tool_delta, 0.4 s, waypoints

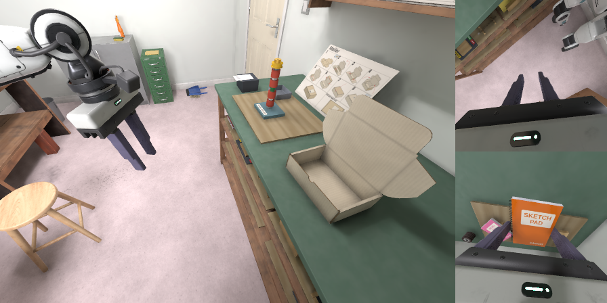R 682 432 -63, 12 93 -36, 96 -2 28, 111. L -202 317 307, 13 99 2, -22 5 -98, 40. Base. Camera 538, 0 69 72, 100 0 0

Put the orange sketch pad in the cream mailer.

R620400443499502499471 L500500499500500500500 B500500500
